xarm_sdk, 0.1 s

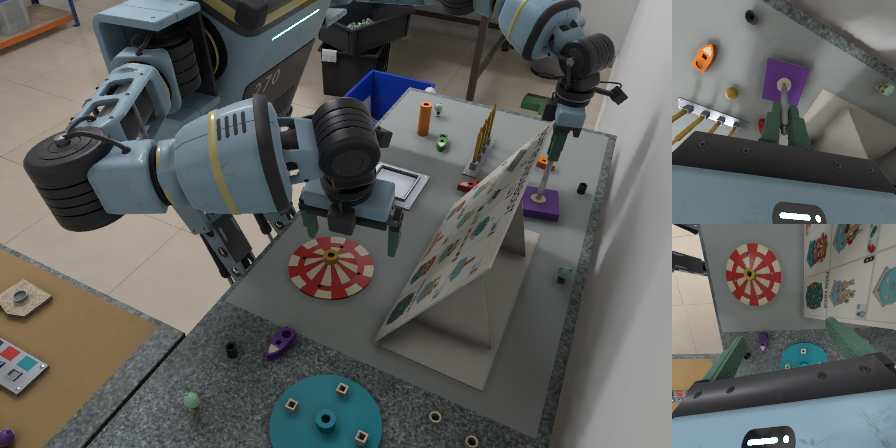R 451 -346 1031, -6 26 -96, 98 17 -2, 110. L 665 164 946, 0 1 -100, 21 -98 -1, 11. Base. Camera 687 -847 1549, -35 66 -66, 88 47 0
right.set_servo_cartesian([450.5, -345.7, 1031.0, -179.1, -15.3, 99.8])
right.set_gripper_position(850)
left.set_servo_cartesian([665.2, 163.9, 946.2, -179.6, 0.0, 12.4])
left.set_gripper_position(87)
base.move(0.0, 0.0, 0.0)

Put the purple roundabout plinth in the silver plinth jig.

right.set_servo_cartesian([450.4, -345.9, 1031.2, -179.1, -15.3, 99.8])
left.set_servo_cartesian([665.2, 163.9, 963.2, -179.5, -0.1, 12.4])
left.set_gripper_position(0)
base.move(-0.1, -0.2, 0.0)
